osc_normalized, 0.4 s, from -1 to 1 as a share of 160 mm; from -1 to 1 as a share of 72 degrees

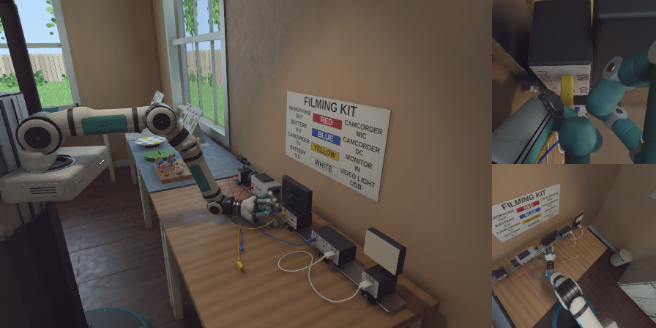R 819 69 62, 95 -30 -5, -22 -81 54, 30, tips 0 24 109, 26 -8 108, 9 18 141, 16 -19 80, -22 -5 143. Base. Camera 626 -966 649, 6 94 -34, 100 -7 -2

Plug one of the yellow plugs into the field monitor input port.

[-0.064, 0.036, 0.034, 0.000, 0.000, 0.000, 0.60, 0.000, 0.000, 0.000, 0.000, 0.000, 0.000, 0.000, 0.000, 0.000, 0.000, 0.000, 0.000, 0.025, 0.038, -0.023, -0.002, -0.001, 0.000]
